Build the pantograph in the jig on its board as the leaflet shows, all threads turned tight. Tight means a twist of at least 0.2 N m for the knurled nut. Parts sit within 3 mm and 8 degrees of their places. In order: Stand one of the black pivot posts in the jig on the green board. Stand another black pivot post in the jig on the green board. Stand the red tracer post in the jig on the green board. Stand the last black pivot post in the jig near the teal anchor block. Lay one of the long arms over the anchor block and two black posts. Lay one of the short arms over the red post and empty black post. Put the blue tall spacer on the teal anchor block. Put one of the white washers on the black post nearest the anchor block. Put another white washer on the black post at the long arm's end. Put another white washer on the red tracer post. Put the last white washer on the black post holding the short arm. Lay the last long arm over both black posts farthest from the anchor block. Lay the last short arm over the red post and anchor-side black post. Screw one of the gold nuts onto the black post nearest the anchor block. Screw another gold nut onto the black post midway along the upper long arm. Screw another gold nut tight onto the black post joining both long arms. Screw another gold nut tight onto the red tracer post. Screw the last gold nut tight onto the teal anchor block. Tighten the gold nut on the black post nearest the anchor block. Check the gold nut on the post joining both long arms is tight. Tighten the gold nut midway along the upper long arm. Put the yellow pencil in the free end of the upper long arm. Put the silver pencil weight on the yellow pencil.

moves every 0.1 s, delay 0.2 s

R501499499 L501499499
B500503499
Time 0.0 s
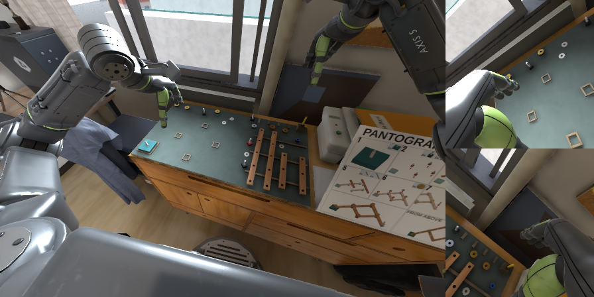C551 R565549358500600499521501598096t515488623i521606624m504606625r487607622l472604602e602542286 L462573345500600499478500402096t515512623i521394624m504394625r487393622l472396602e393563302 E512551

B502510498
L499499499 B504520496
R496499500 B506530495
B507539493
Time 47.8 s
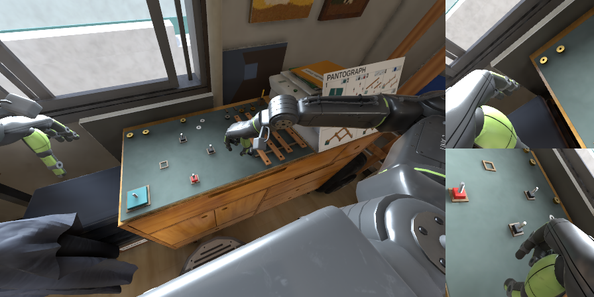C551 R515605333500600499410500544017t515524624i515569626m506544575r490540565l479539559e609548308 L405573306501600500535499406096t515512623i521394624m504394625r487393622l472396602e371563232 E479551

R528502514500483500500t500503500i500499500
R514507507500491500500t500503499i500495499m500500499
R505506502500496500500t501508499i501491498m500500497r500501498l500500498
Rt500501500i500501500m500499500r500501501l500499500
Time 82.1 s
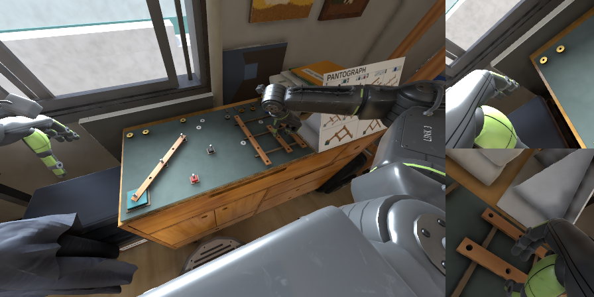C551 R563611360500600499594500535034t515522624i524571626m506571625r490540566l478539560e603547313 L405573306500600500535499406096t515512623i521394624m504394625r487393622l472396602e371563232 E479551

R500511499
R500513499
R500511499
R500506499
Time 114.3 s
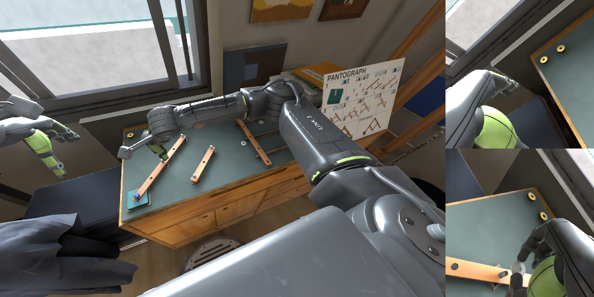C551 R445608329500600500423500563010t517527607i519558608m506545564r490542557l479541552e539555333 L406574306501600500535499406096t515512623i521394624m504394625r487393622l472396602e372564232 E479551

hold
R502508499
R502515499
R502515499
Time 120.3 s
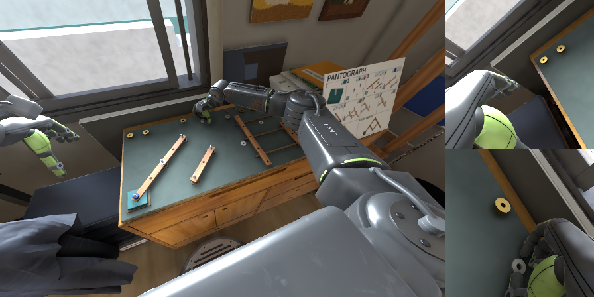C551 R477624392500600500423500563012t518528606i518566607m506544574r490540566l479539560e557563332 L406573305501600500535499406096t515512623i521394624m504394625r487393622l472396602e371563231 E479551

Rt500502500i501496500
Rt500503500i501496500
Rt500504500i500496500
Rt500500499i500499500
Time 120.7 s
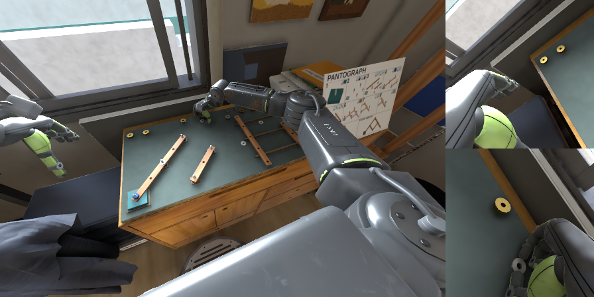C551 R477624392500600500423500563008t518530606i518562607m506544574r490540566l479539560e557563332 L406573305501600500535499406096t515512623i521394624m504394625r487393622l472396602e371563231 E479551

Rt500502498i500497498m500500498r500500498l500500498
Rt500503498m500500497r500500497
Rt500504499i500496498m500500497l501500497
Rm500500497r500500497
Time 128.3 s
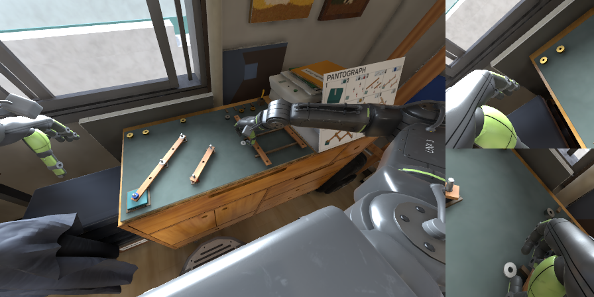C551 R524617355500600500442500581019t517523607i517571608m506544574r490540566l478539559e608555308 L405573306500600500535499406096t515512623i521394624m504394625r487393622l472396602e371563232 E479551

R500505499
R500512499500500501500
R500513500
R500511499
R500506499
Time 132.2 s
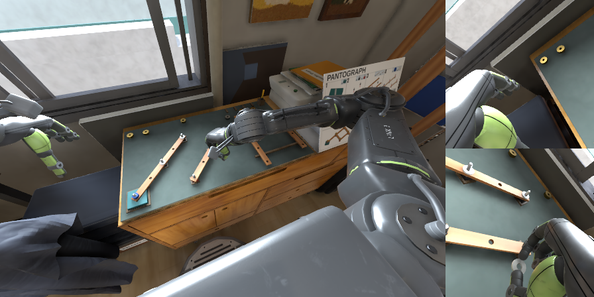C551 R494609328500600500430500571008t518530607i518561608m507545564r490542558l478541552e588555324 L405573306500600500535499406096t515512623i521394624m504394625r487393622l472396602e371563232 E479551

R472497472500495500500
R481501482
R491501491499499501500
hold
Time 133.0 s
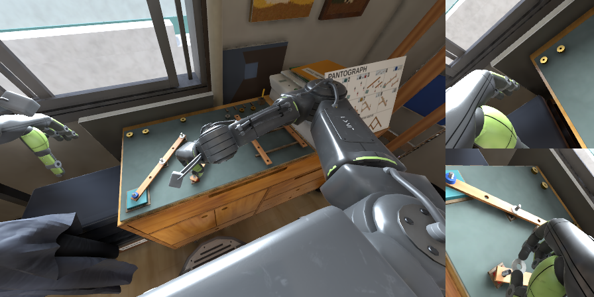C551 R476606312500600499423500564008t518530607i518561608m507545564r490542558l478541552e564554333 L405572306501600500535499406096t515512623i521394624m504394625r487393622l472396602e371563232 E479551

R502500500
hold
hold
R501499500501500500500
hold
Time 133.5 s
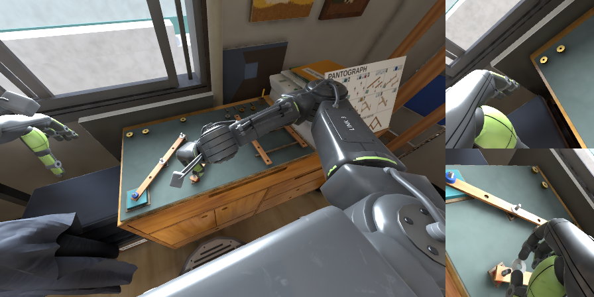C551 R476606312500600499423500564008t518530607i518561608m507545564r490542558l478541552e564555332 L405572306501600500535499406096t515512623i521394624m504394625r487393622l472396602e371563232 E479551

R501503499
R502511499
R502516499
R501513499
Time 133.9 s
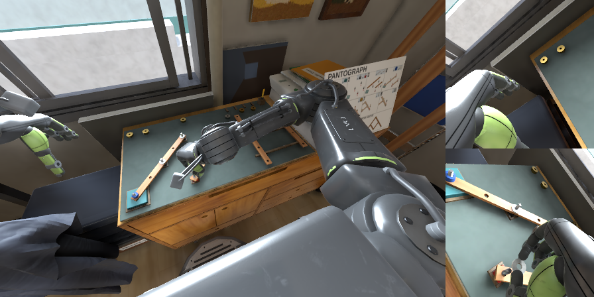C551 R477607312500600500423500564008t518530607i518561608m507545564r490542558l478541552e564555333 L405572306501600500535499406096t515512623i521394624m504394625r487393622l472396602e371563232 E479551

R501510499
R501509499
R501509500
R501508500
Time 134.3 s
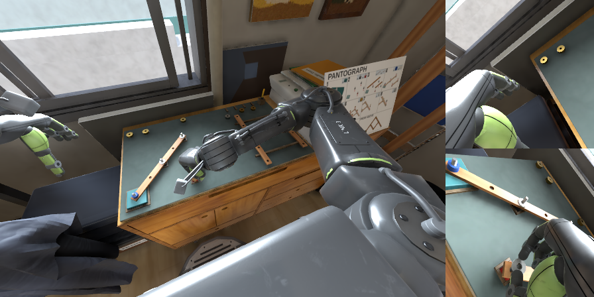C551 R477613312500600500423500563008t518530607i518561608m507545564r490542558l478541552e564559332 L405572306501600500535499406096t515512623i521394624m504394625r487393622l472396602e371563232 E479551

R501506500
hold
hold
hold
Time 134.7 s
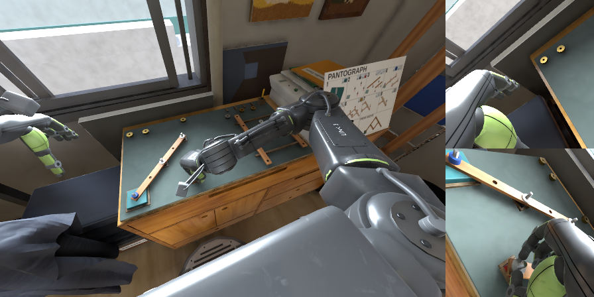C551 R477617312500600500423500563008t518530607i518561608m507545564r490542558l478541552e564562332 L405572306501600500535499406096t515512623i521394624m504394625r487393622l472396602e371563232 E479551

Rt500502499i501497499
Rt499500500i500499500
Rt500498500i500502500
Rt500495500i499505500
Rt500493500i499509500m500499503r500500502l500500502
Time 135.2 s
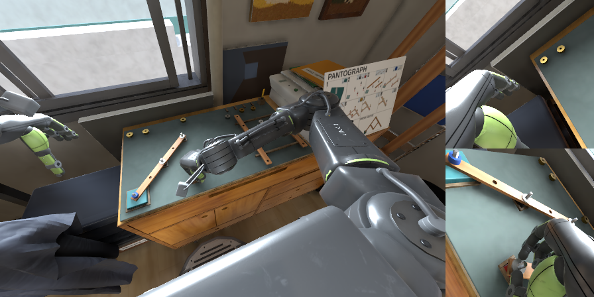C551 R477617312500600500423500564008t518530607i518561608m507545564r490542558l478541552e564562332 L405572306501600500535499406096t515512623i521394624m504394625r487393622l472396602e371563232 E479551

R501499499t500496500i499506500m500499506r500499504l500500503
Rm500499507l500500503
Rm500500506l501498505
Rm500500504r500500502l501498503
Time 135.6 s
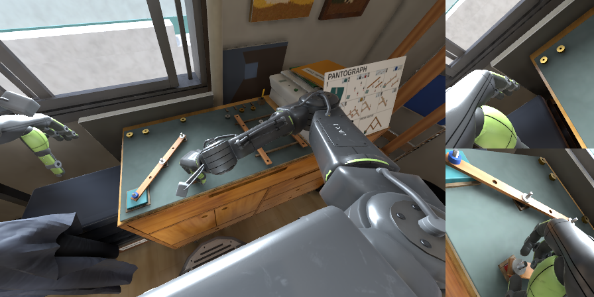C551 R477617312500600500423500564017t518524607i517569608m507543568r490541560l478541554e564562332 L405572306501600500535499406096t515512623i521394624m504394625r487393622l472396602e371563232 E479551

Rt499501499r500500502l501499503
Rm500500502r500500502
Rr500500502l500500502
Rr500500502
R503495502500501500500t500498500i500502499r500500502
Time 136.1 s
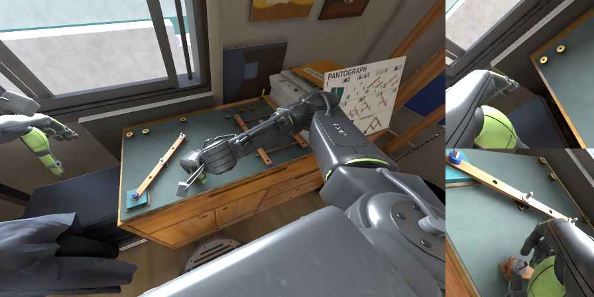C551 R477617312500600500423500564016t517525606i517569608m507543574r490541564l479540559e564562332 L405572306501600500535499406096t515512623i521394624m504394625r487393622l472396602e371563232 E479551

R508487506500505500500
R516483516500512500500
R527486527500521500500e520489496
R533490533500527500500e523489495
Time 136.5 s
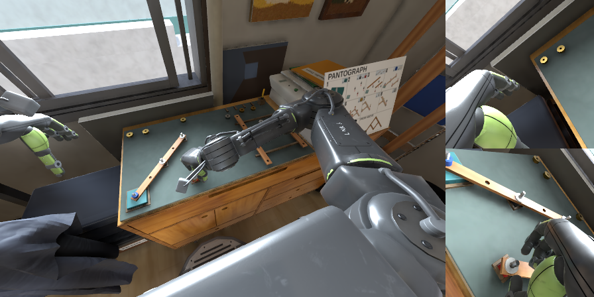C551 R479613314500600500426500568019t517524606i517571607m507543574r490540566l478539560e566561332 L405572306501600500535499406096t515512623i521394624m504394625r487393622l472396602e371563232 E479551

R535491535500529500500
R535492536500529500500
R534495535500528499500
R534497536501528499500
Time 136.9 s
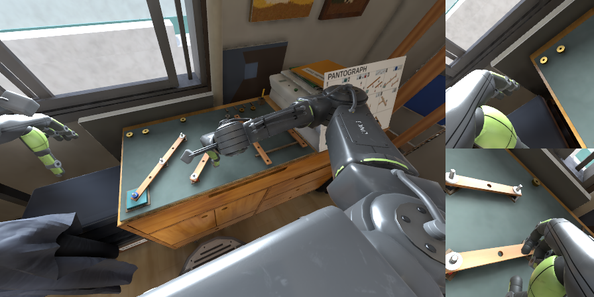C551 R493609329499600500459500591019t517523606i517571607m507543574r490540566l478539560e575557329 L405572306501600500535499406096t515512623i521394624m504394625r487393622l472396602e371563232 E479551

R535499536501528500500
R536500537500529500500e514497494
R536500537500530500500
R536500537501530500500
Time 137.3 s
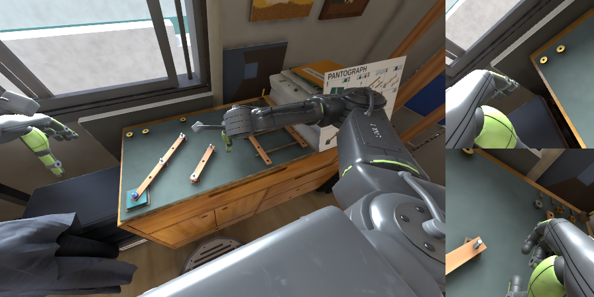C551 R508608345500600500501500600019t517523606i517571607m507543574r490540566l478539560e584557326 L405572306501600500535499406096t515512623i521394624m504394625r487393622l472396602e371563232 E479551

R536502538500530500500
R536503537500529500500
R535503537501529499500e498500501
R536503537501530499500e496500502
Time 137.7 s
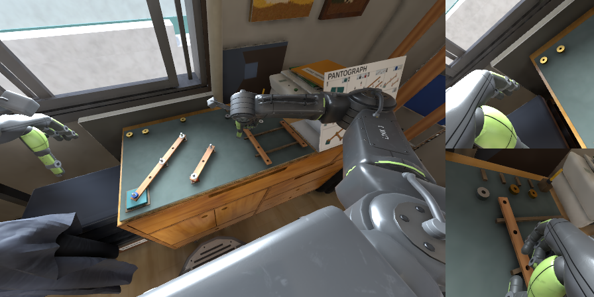C551 R523609361499600499545501590019t517523606i517571607m507543574r490540566l478539560e587556324 L405572306501600500535499406096t515512623i521394624m504394625r487393622l472396602e371563232 E479551

R535503537500529500500e494501503
R534504536500529500500e490501505
R535505536501529500500
R528506529501523500500
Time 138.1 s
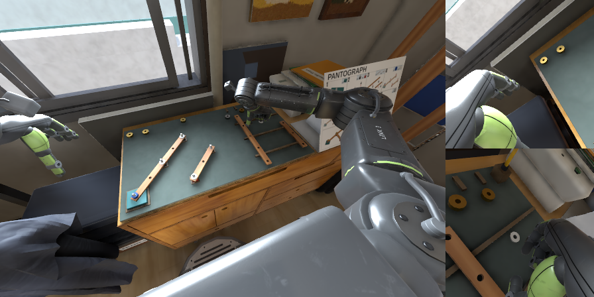C551 R539612378500600499579501561019t517523606i517571607m507543574r490540566l478539560e586557325 L405572306500600500535499406096t515512623i521394624m504394625r487393622l472396602e371563232 E479551

R517508517501514500500
R507508507501506499500
hold
hold
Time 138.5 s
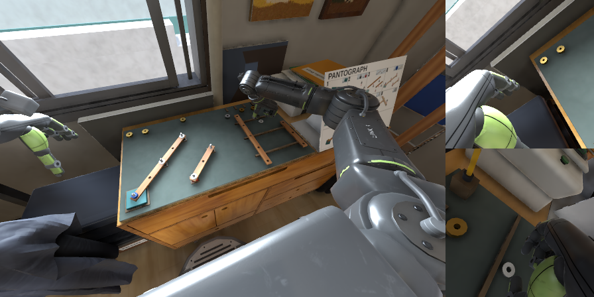C551 R549615388500600500593500536019t517523606i517571607m507543574r490540566l478539560e581558327 L405572305500600500535499406096t515512623i521394624m504394625r487393622l472396602e371563232 E479551

hold
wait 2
R500498499
hold
hold
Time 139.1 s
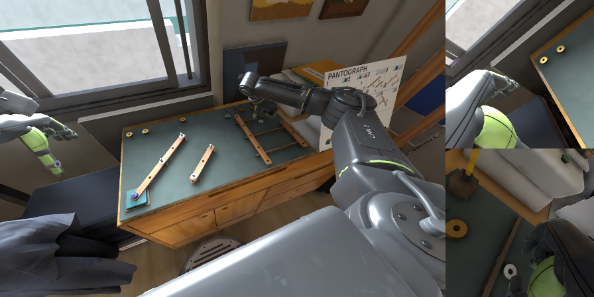C551 R550615388501600500594499535019t517523606i517571607m507543574r490540566l478539560e581559327 L405572305500600500535499406096t515512623i521394624m504394625r487393622l472396602e371563232 E479551

R500499499
hold
R500500499
R500506499499500501500
R500512498
R500514498
R500512499
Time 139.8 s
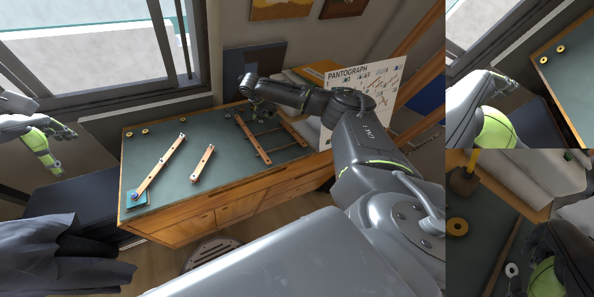C551 R549617388500600500594500535019t517523606i517571607m507543574r490540566l478539560e581559327 L405572305501600500535499406096t515512623i521394624m504394625r487393622l472396602e371563232 E479551

R500506499
hold
R500499499
hold
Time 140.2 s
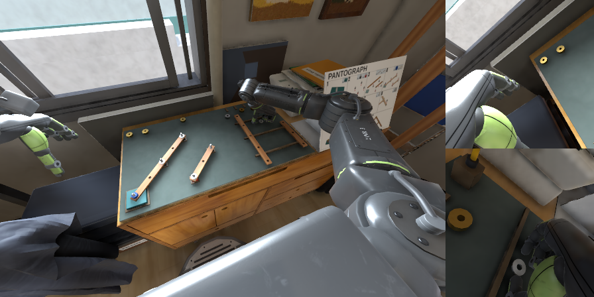C551 R549622388500600500594500535019t517523606i517571607m507543574r490540566l478539560e580562327 L405572305501600500535499406096t515512623i521394624m504394625r487393622l472396602e371563232 E479551

Rt500505500i500496500
hold
Ri500496500
Rt501502500i501496500
Ri501496500
Rt500501500i500496500
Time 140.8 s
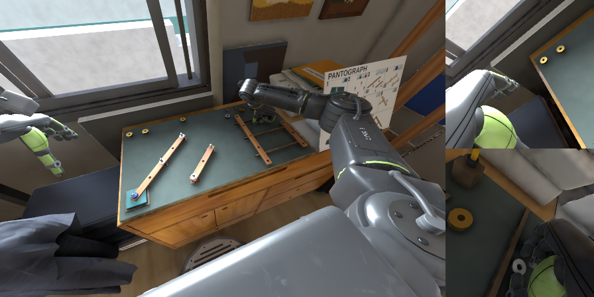C551 R549622388500600500594500535013t517528606i517567607m507543574r490540566l478539560e580562327 L405572305500600500535499406096t515512623i521394624m504394625r487393622l472396602e371563232 E479551

Rt500502500i500496501
Rt500503500i500496501
Rt500504500i500495500
Rt500501500i500499500
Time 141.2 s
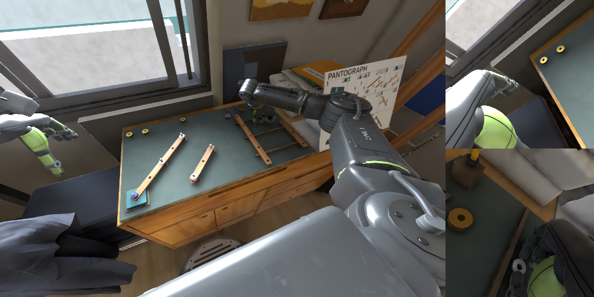C551 R549622388500600500594500535009t517529606i518563608m507543574r490540566l478539560e580562327 L405572305501600500535499406096t515512623i521394624m504394625r487393622l472396602e371563232 E479551

Rt500502498i500497498m500500499r500500499l501500499
Rt501503497i501496497m500500497r500500497l501500497
hold
Rt500504498i501494498m500500497r500500497
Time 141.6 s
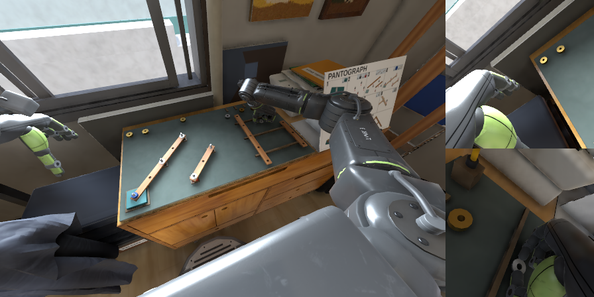C551 R549622388500600500594500535007t517530607i518561608m507543574r490540566l479539560e580562327 L405572306500600500535499406096t515512623i521394624m504394625r487393622l472396602e371563232 E479551

Rm500500497r500500497l500500498
Rm500500497l500500498
Rm500500497r500500497l500500498
Rm500500497r500501497l501501498
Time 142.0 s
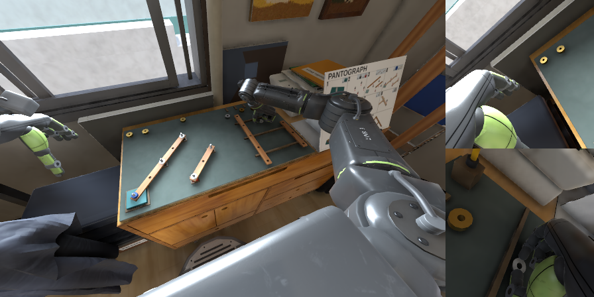C551 R549622388500600500594500535007t518531607i518562608m507544570r490540562l479539557e580562327 L405572306501600500535499406096t515512623i521394624m504394625r487393622l472396602e371563232 E479551

hold
R500498499m500500497l500501498
R500494499
R499489498500499500500m500501498r500501499
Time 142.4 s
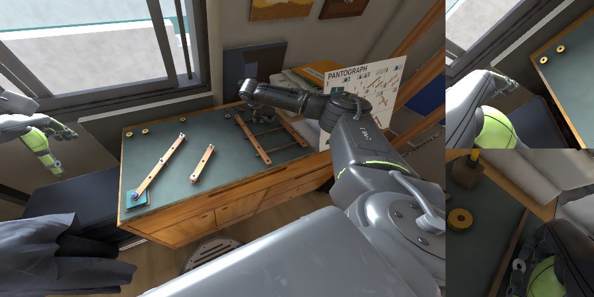C551 R549622388500600500594500535007t518531607i518562608m507544567r490541559l479540554e580562327 L405572306501600500535499406096t515512623i521394624m504394625r487393622l472396602e371563232 E479551

R494487494500496500500
R487487489501492500500
R477485482501485500500e506492498
R468483474500479500500e505489499
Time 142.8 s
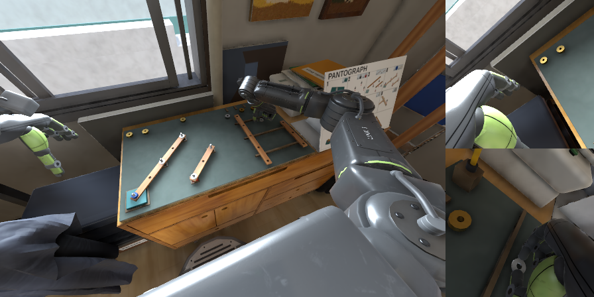C551 R548618387500600499593500538007t518531607i518562609m507544564r490542558l478541553e581560327 L405572305501600500535499406096t515512623i521394624m504394625r487393622l472396602e371563232 E479551

R463484470499476500500
R461487469499475500500
R460488469500474500500
R460489469500474500500
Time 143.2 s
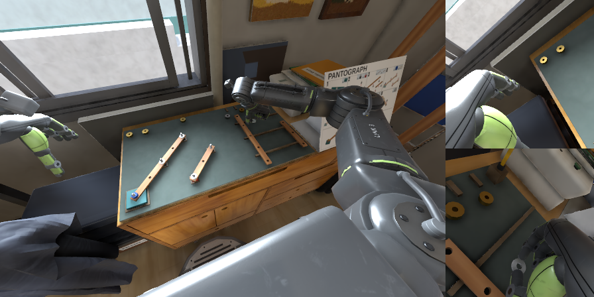C551 R535612377500600500578500562007t518531607i518562609m507545564r490542558l478541553e583557326 L405572305500600500535499406096t515512623i521394624m504394625r487393622l472396602e371563232 E479551

R459490468500474500500
R459491468500474500500e489496505
R460493468500474501500e487495505
R460494468499474501500e484497505
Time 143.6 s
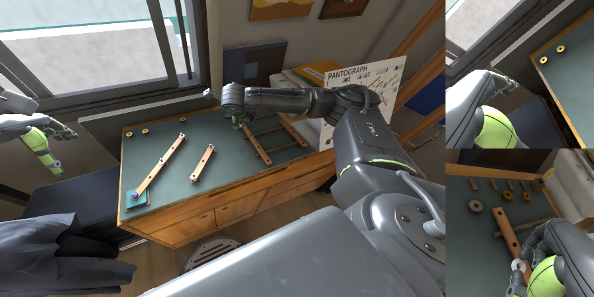C551 R517607364500600500548500588007t518531607i518562609m507545564r490542558l478541553e580556328 L405572306501600500535499406096t515512623i521394624m504394625r487393622l472396602e371563232 E479551

R459495468499474500500e481498506 Le500500500
R462497470500475500500e481498506
R472500477500481500500e485501504
R483500486500488501500e492500502
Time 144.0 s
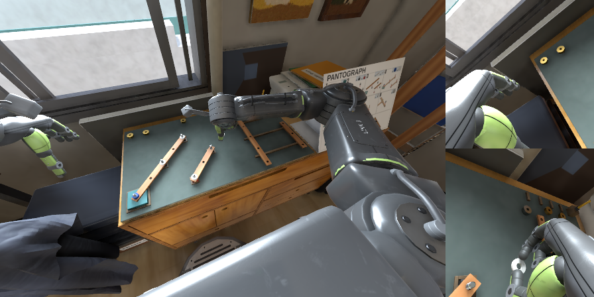C551 R499606351500600500510500599007t518531607i518562609m507545564r490542558l478541553e573556330 L405573306501600500535500406096t515512623i521394624m504394625r487393622l472396602e371563232 E479551

R493501493
hold
hold
hold
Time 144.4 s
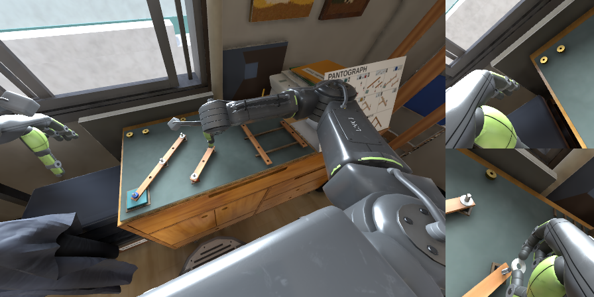C551 R490606344500600500490500600007t518531607i518562609m507545564r490542558l478541553e569555332 L405572306501600500535499406096t515512623i521394624m504394625r487393622l472396602e371563232 E479551

R501500499500500500500
hold
R501500499
hold
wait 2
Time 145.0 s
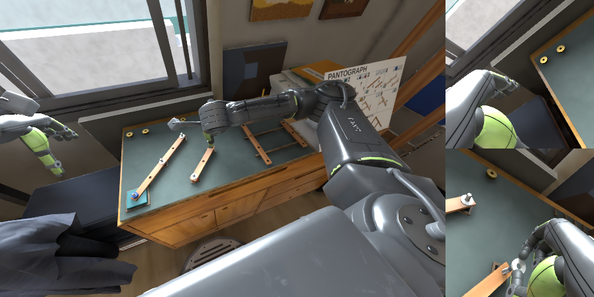C551 R490606344500600500490500600007t518531607i518562609m507545564r490542558l478541553e569555331 L405572306501600500535499406096t515512623i521394624m504394625r487393622l472396602e371563232 E479551

R501508500
R502516501
R502516500
R501511500
R501509499
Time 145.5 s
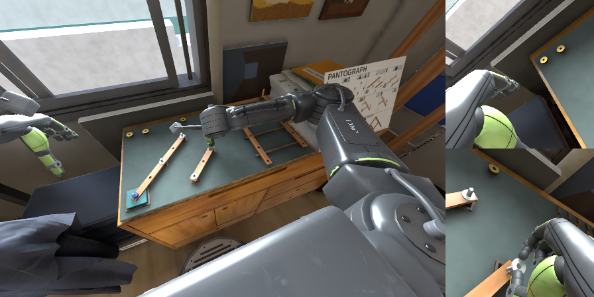C551 R490611344500600500490500600007t518531607i518562609m507545564r490542558l478541553e569557331 L405572306501600500535499406096t515512623i521394624m504394625r487393622l472396602e371563232 E479551

R501509499
R501509499
R500507500
R500504500t499503498i501494496
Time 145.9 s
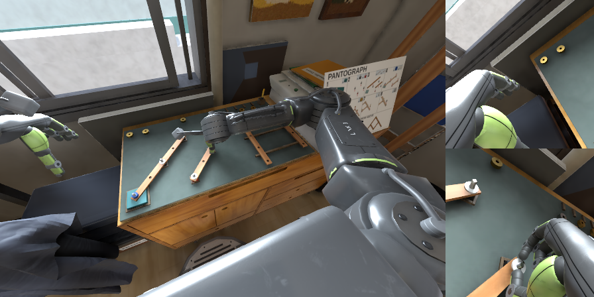C551 R491615344500600500490500600007t518531607i518562609m507545564r490542558l478541553e569560331 L405572306501600500535499406096t515512623i521394624m504394625r487393622l472396602e371563232 E479551

R501501499
hold
hold
Rt499502499i501495498
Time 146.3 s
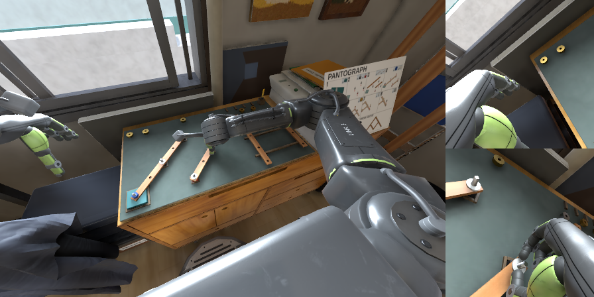C551 R490617344500600500490500600007t518531607i518562608m507545564r490542558l478541553e569561331 L405572306501600500535499406096t515512623i521394624m504394625r487393622l472396602e371563232 E479551

Rt500501500i500498500
Rt500499500i500501500
Rt500496501i499503500
Rt500494501i499506500
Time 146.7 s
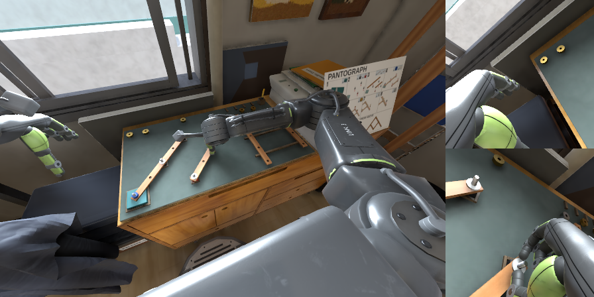C551 R490617344500600500490500600008t517531607i518562608m507545564r490542558l478541553e569561331 L405572306501600500535499406096t515512623i521394624m504394625r487393622l472396602e371563232 E479551

Rt500495500i499508500m500499504r500500502l500500502
Rt500495500i499508500m500500506l500500503
Rt500497499m500500506r500499506l500499503
Ri500501500m500500506l500500503
